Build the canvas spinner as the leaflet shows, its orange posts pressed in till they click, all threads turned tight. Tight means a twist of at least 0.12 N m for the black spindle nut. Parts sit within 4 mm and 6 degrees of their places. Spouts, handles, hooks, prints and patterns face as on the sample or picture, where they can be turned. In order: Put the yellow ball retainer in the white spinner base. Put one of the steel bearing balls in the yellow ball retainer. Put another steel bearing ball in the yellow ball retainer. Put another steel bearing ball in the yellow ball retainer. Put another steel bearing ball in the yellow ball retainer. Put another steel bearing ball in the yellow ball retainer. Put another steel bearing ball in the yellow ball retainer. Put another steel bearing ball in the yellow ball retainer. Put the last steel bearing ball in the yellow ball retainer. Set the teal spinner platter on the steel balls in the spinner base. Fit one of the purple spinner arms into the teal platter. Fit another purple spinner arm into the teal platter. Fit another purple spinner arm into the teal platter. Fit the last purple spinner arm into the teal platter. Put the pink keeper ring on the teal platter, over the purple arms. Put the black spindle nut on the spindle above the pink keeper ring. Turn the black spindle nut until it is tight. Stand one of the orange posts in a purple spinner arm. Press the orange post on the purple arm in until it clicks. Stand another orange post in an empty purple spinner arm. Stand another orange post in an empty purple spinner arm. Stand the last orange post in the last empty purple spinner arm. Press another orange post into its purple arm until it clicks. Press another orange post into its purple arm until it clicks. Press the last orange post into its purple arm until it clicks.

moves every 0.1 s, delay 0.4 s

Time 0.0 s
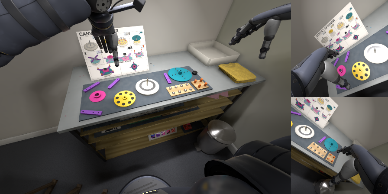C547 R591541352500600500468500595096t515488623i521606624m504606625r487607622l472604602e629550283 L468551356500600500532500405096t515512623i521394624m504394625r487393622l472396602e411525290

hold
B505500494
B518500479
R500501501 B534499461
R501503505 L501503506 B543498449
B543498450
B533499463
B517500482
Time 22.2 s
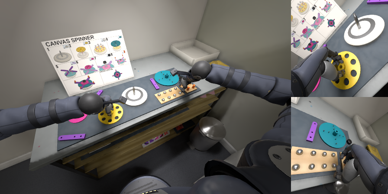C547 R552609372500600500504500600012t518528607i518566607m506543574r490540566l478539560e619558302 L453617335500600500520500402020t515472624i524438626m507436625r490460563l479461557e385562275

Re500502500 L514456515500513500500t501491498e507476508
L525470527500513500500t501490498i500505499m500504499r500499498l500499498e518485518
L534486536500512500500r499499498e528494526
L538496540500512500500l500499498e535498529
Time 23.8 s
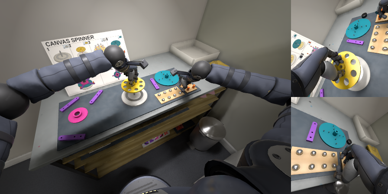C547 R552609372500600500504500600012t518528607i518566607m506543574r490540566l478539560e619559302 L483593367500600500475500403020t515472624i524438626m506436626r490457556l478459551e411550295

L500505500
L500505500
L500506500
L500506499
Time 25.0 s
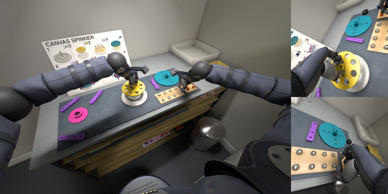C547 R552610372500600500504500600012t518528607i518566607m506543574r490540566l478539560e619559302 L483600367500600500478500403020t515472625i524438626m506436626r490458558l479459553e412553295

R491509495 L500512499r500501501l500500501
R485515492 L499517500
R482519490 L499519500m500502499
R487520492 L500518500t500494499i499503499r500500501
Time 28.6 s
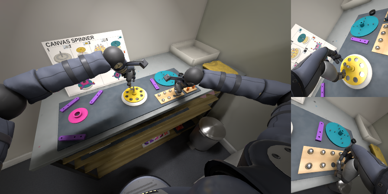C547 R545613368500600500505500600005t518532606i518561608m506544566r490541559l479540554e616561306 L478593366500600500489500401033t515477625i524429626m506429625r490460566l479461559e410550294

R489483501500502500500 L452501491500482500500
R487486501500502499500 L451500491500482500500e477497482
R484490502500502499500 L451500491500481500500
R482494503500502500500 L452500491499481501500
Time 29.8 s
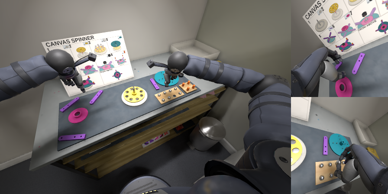C547 R527599371500600500513500599005t518532606i518561608m506544566r490541559l479540554e602561320 L416592354501600500567500425032t515477625i524430626m506430625r490460566l479461559e382547273

R479500503501501500500 L473528495500490500500e495513494
R479500503501502500500 L486535497500495501500e498515497
R479500503 L496537499500498501500e501515501
R479500503500501500500 L500530500
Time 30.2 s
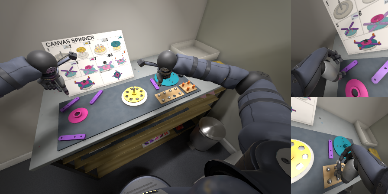C547 R517599372500600500515500599005t518532606i518561608m506544566r490541559l479540554e591562327 L394596350501600500585499448032t515477625i524430626m506430625r490460566l479461559e376549265

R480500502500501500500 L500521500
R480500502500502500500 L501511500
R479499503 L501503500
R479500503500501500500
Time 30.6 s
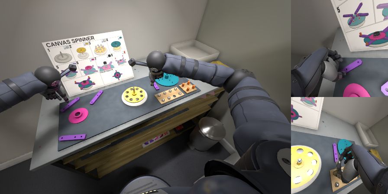C547 R509600373500600500517500599005t518532606i518561608m506544566r490541559l479540554e584563330 L390610349500600500588500452032t515477625i524430626m506430625r490460566l479461559e376554264

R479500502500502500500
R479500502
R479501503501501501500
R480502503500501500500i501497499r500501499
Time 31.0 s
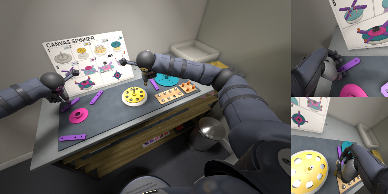C547 R500600374500600500519500598005t518532606i518561608m506544566r490541559l479540554e575564333 L390614349500600500588500452032t515477625i524430626m506430625r490460566l479461559e376557265

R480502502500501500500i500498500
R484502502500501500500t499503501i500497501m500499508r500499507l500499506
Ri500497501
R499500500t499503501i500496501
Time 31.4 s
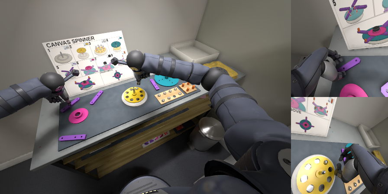C547 R490601376500600500522500598001t518535605i519558607m506544566r490541559l479540554e563565336 L390614349500600500588500452032t515477625i524430626m506430625r490460566l479461559e376557265

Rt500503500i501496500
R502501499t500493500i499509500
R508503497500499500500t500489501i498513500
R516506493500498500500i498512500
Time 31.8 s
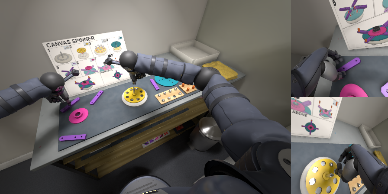C547 R486601376500600500523500597000t517538606i519555608m506543574r490540566l478539559e559565336 L390614349500600500588500452032t515477625i524430626m506430625r490460566l479461559e376557265

R527510489500497500500t500495500
R535513485500495500500
R540515483500494500500
R542516482500495500500
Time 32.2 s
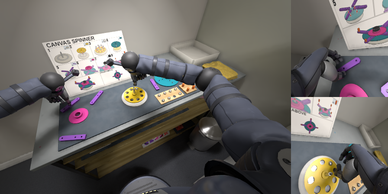C547 R488602375500600500522500598007t517531607i518563608m506543574r490540566l478539560e561565336 L390614349500600500588500452032t515477625i524430626m506430625r490460566l479461559e376557264

R543516481499495500500
R542515482499494500500e549497476
R539515483500495500500
R534513485500496500500
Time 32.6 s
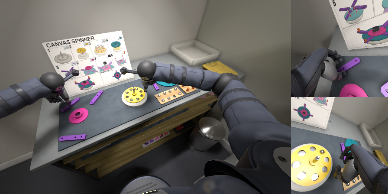C547 R505609368500600501514499599012t517528606i517566608m506543574r490540566l478539560e582569330 L390614349500600500588500452032t515477625i524430626m506430625r490460566l479461559e376557264

R525509489499496500500
R516506493
R507503497500499500500
hold
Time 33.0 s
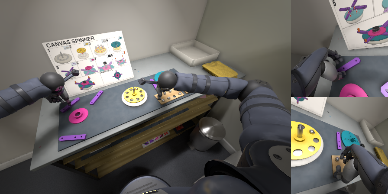C547 R520615361500600501507499600012t517528606i517566608m506543574r490540566l478539560e597569322 L390614349500600500588500452032t515477625i524430626m506430625r490460566l479461559e376557265

hold
R500508501
R500515501
R500517501
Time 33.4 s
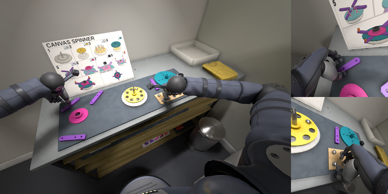C547 R526617359500600500504500600012t517528606i517566608m506543574r490540566l478539560e605568316 L390614349500600500588500452032t515477625i524430626m506430625r490460566l479461559e376557265

R499514500
R499508500
hold
hold
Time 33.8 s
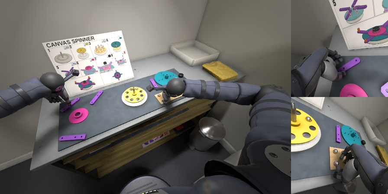C547 R526622359500600500504500600012t517528606i517566608m506543574r490540566l478539560e605569315 L390614349500600500588500452032t515477625i524430626m506430625r490460566l479461559e376557265

Rt500504500i500496500
Rt500505500i501495500
hold
Rt500501500i501495500
Rt500497500i500499500
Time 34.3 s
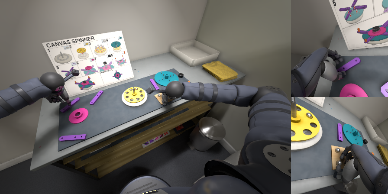C547 R526624359500600500504500600012t517528606i517566608m506543574r490540566l478539560e605570315 L390614349500600500588500452032t515477625i524430626m506430625r490460566l479461559e376557265

Rt500500499i500498499m500500499r500500499l501500499
R500499500t500502498m500500497r500500497l501500497
R500493500i500497499
R500485500m500500497r500500497
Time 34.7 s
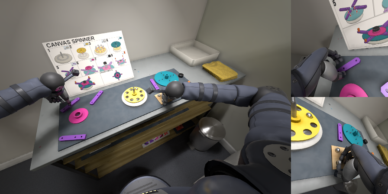C547 R526624359500600500504500600006t517532607i518562608m506543574r490540566l478539560e605570315 L390614349500600500588500452032t515477625i524430626m506430625r490460566l479461559e376557265

R500482500i501496499m500500497r500500497l500500498
R500483500t501502500m500500497l500500498
R500490500t500502500m500500497r500501497
Rl500501498
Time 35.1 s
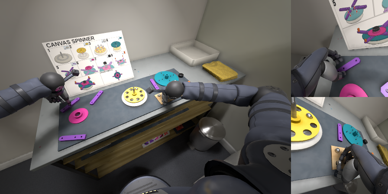C547 R526622359500600500504500600005t517532606i518561608m506543572r490540563l479539557e605569315 L390614349500600500588500452032t515477625i524430626m506430625r490460566l479461559e376557264

hold
Rm500501499r499501499
R500498500
R500491500500501500500
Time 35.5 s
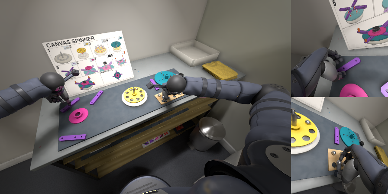C547 R526617359500600500504500600005t518532606i519560608m506543568r491540561l479539555e605568316 L390614349500600500588500452032t515477625i524430626m506430625r490460566l479461559e376557265

R499481500e500491503
R495469502500502500500e492487509
R488462504500504500500
R472469510500504500500
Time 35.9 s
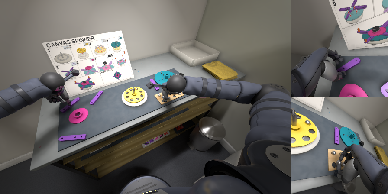C547 R526616359500600500504500600006t517532607i519560608m506544567r490542559l479540554e605568316 L390614349500600500588500452032t515477625i524430626m506430625r490460566l479461559e376557264

R458482515500504500500
R451492518499504500500
R449497519500504499500
R449500518501503500500e446500520
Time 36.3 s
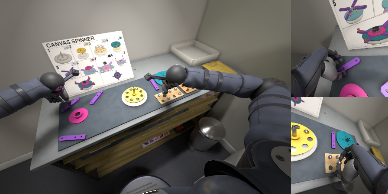C547 R522602361500600501508499600006t517532607i519560608m506544567r490542559l478540554e598563323 L390614349500600500588500452032t515477625i524430626m506430625r490460566l479461559e376557265

R450500518501503500500e449498515
R452503518500504500500e448499511
R454509516500504500500e451500507
R466520513
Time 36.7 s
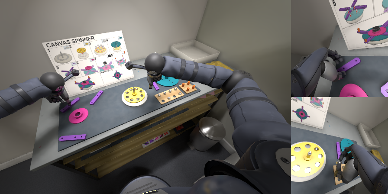C547 R504599367500600499514501599006t517532607i519560608m506544567r490542559l478540554e580565331 L390614349500600500588500452032t515477625i524430626m506430625r490460566l479461559e376557264

R479530508501501501500
R492530504
R498522501
R500511500
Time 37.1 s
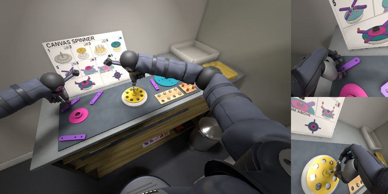C547 R481602375501600499519501598006t517532607i519560608m506544567r490542559l478540554e554565337 L390614349500600500588500452032t515477625i524430626m506430625r490460566l479461559e376557264

hold
hold
R501500500
hold
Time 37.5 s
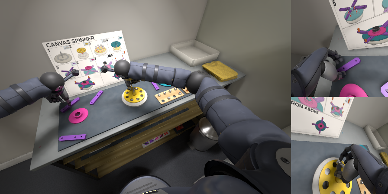C547 R477613377500600499520501598006t517532607i519560608m506544567r490542559l478540554e551570336 L390614349500600500588500452032t515477625i524430626m506430625r490460566l479461559e376557264

hold
R501505499
R502510499
R503511500
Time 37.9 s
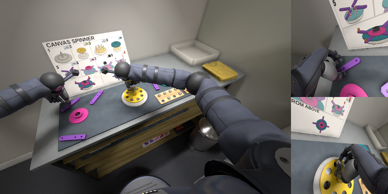C547 R477613377500600500520500598006t517532607i519560608m506544567r490542559l478540554e552570336 L390614349500600500588500452032t515477625i524430626m506430625r490460566l479461559e376557265

R503508501
R502504501t500501500i500499500
Rt500499500i500501500
R501500500t500497500i500502500
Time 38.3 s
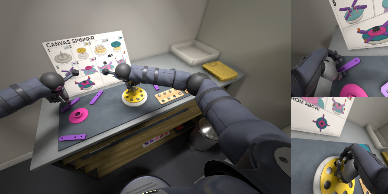C547 R478616377500600500520500598006t517532607i519560608m506544567r490542559l478540554e552571336 L390614349500600500588500452032t515477625i524430626m506430625r490460566l479461559e376557265

Rt500496501i500504499
Rt500496500
Rt500499500i499503500m500500503r500500502l500500502
Rt500500499r500499503
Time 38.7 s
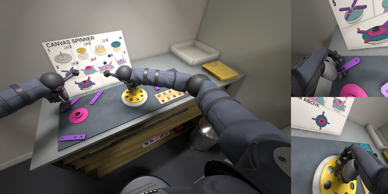C547 R478618377500600500520500598007t517531607i518561608m506544567r490542559l478540554e553572335 L390614349500600500588500452032t515477625i524430626m506430625r490460566l479461559e376557265

R500499500m500499505r500498503
R500492500m500499504r500498503l500500502
R500484500500499500500m500500504r500499503
R501473500500495500500r500501503l500500502
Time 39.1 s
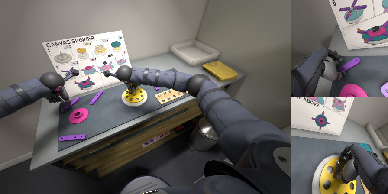C547 R478618377500600500520500598012t517528607i518565608m506544568r490542560l478540555e553572335 L390614349500600500588500452032t515477625i524430626m506430625r490460566l479461559e376557265

R504465500501491500500i500501500r500500502e511479504
R517464500500487500500m500500501r500500502e527479502
R532470500500484500500r500500501l501500501
R544482501500484500500
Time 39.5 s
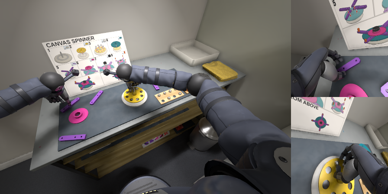C547 R478614377500600500519500598011t517528606i518565608m506543573r490539563l478540557e553571335 L390614349500600500588500452032t515477625i524430626m506430625r490460566l479461559e376557264

R551494502500486500500
R552500501499487500500l500499501
R551500501499487500500
R551500501500487500500e552494473
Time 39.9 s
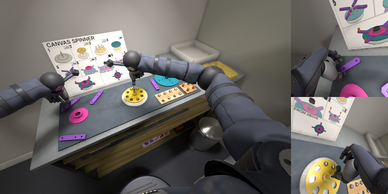C547 R488599378500600501498499600012t517528606i518566608m506544574r490540566l478540558e571563335 L390614349500600500588500452032t515477625i524430626m506430625r490460566l479461559e376557265

R552500501500487500500e549491470
R552501501499487500500
R550503502499487500500
R543512502500489500500
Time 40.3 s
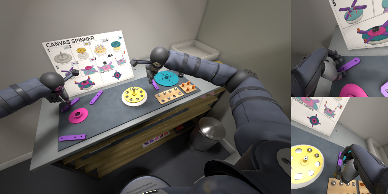C547 R507599378500600500480500598012t517528606i518566608m506544574r490540566l478539559e589563328 L390614349500600500588500452032t515477625i524430626m506430625r490460566l479461559e376557264

R534523501500492500500
R520531500500495500500
R508534500
R502529500
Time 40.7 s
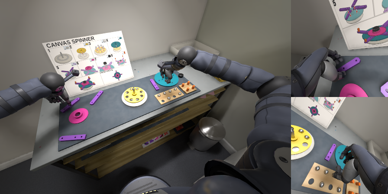C547 R530600379500600500461500592012t517528606i518566608m506544574r490540566l478539559e608560315 L390614349500600500588500452032t515477625i524430626m506430625r490460566l479461559e376557265

R500520500
R500510500
R500503500
hold
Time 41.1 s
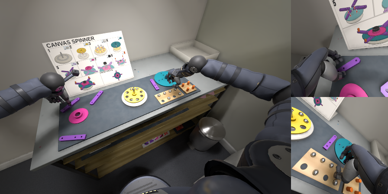C547 R540612379500600500454500589012t517528606i518566608m506544574r490540566l478539559e614561308 L390614349500600500588500452032t515477625i524430626m506430625r490460566l479461559e376557265

hold
R499508500500499500500
R499515500
R500517499
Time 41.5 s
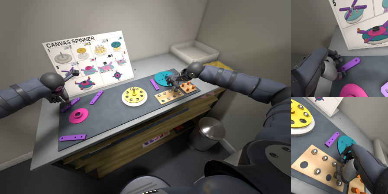C547 R540617379500600500454500589012t517528606i518566608m506544574r490540566l478539559e614563307 L390614349500600500588500452032t515477625i524430626m506430625r490460566l479461559e376557265

R500513500
R500508500
R499502500
hold
